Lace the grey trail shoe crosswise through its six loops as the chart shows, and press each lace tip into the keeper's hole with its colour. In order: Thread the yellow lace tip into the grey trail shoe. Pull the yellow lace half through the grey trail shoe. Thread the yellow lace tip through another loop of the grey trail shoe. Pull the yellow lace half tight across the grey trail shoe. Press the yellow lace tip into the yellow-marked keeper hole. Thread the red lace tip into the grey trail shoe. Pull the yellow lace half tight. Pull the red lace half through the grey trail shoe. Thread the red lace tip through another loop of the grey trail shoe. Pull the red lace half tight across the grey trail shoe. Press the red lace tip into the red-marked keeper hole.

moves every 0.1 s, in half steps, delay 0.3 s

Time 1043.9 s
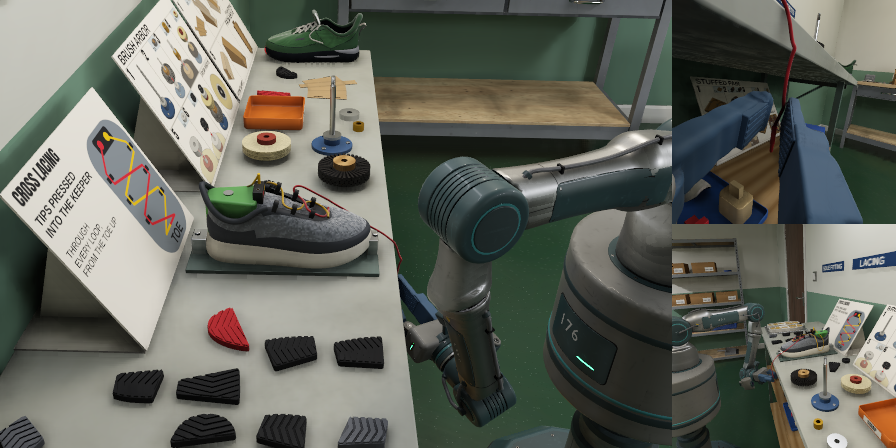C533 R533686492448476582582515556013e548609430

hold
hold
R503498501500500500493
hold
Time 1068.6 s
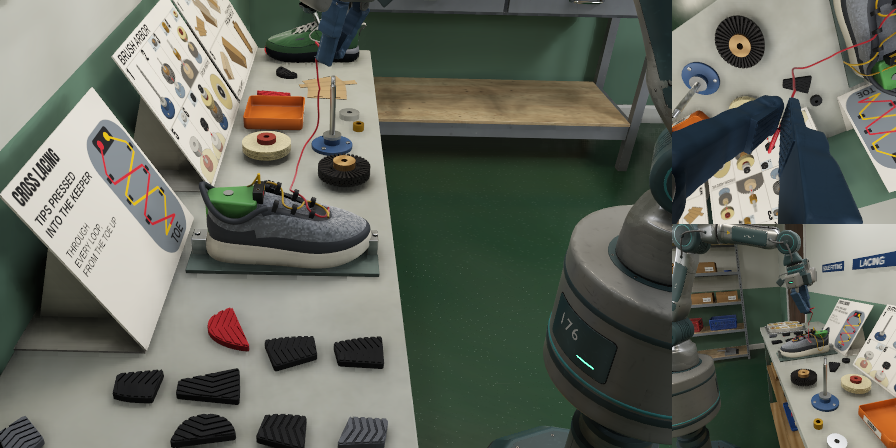C533 R498600532476597499431483430003e600523492

R445514531498522503500
R447514529499520502500
R466506517499512502500
R491500504
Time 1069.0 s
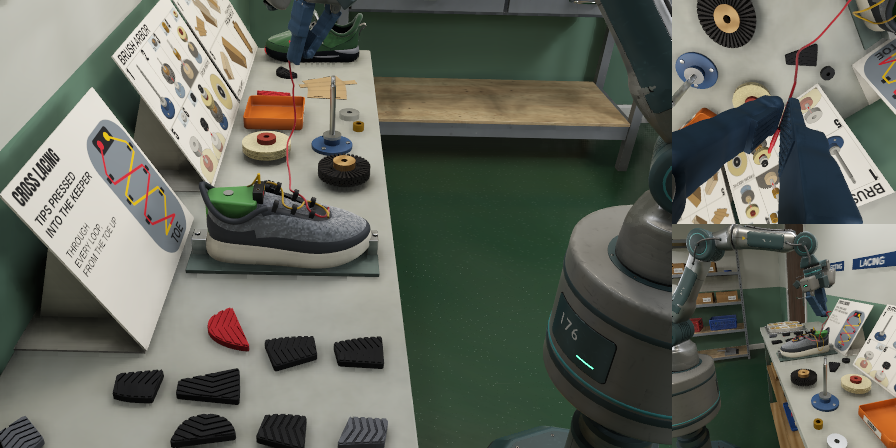C533 R485603540476597501419480444003e588532499

hold
hold
hold
hold
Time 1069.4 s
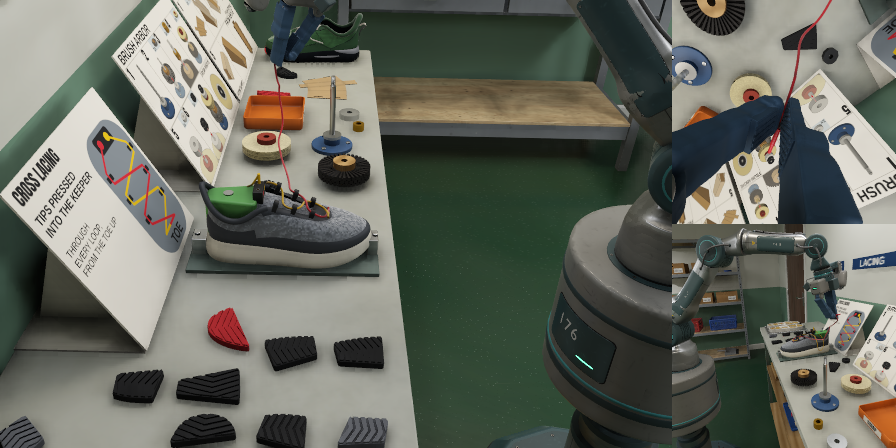C533 R479605543476597502415480451003e581538502

hold
hold
hold
hold
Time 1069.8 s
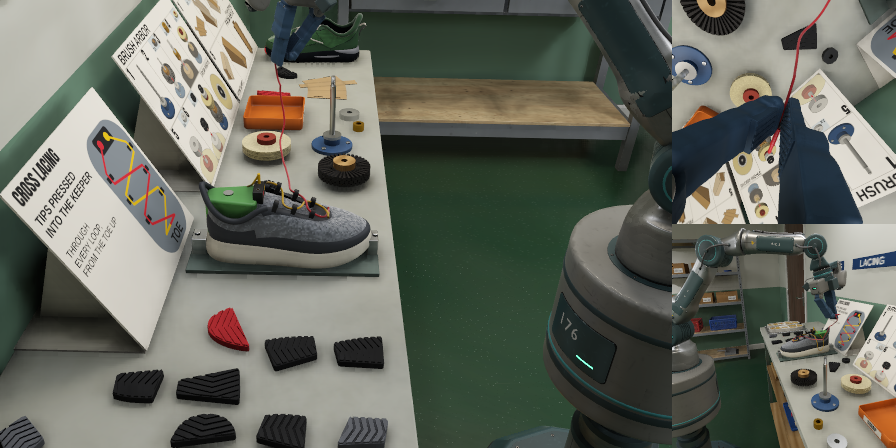C533 R479605543475597502415480451003e581538502

R503498499500502500500
hold
R502498496500498500500
R500512482500476496500
